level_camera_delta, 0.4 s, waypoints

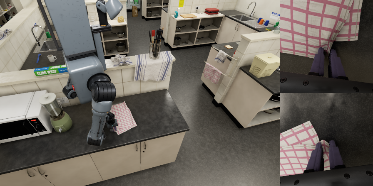R -249 1226 807, 6 100 3, -95 7 -31, 17. L -338 1226 1098, 5 100 1, -95 5 -31, 15. Base. Camera 2139, 0 68 73, 100 0 0

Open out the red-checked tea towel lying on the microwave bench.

R512504500500500497484 L511503502502500496485 B500500500
